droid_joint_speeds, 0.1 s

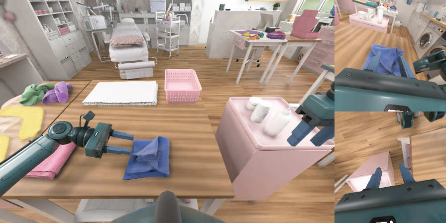R joints 138 82 -119 126 -74 101 -136, 321 -342 1011, 0 0 -100, 0 100 0, 50. L joints 18 52 -27 106 123 -63 105, 398 136 890, 0 -96 -29, -100 -1 1, 48. Torso joints 341. Base. Head 0 40. Camera 114 0 1278, 77 0 -64, 0 -100 0

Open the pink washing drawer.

[0.00, 0.00, 0.00, 0.01, 0.00, 0.00, 0.00, 0.55, 0.34, 0.26, -0.14, 0.25, -0.35, -0.05, 0.55, 0.45, 0.000, 0.000, 0.000, 0.00, 0.00, 0.00]
